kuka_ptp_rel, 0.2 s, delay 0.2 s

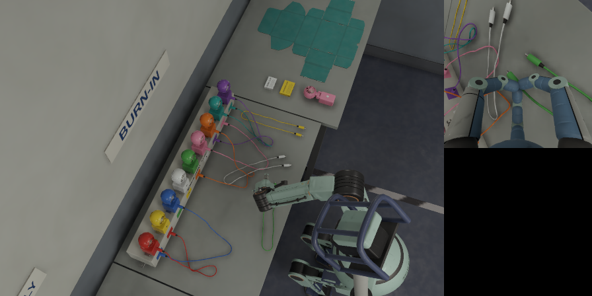R joints -13 0 119 -50 57 -62, 420 -66 41, 17 -58 -80, -22 77 -60, 2, tips 0 -7 130, 9 4 133, -9 4 132. Torso joints 53. Base. Camera 211 709 1868, 22 -42 -88, -92 -40 -4

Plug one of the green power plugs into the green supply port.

PTP_REL {A1 -0.42, A2 -1.36, A3 0.69, A4 -0.63, A5 -0.10, A6 -0.21}
GRIP(0.0)
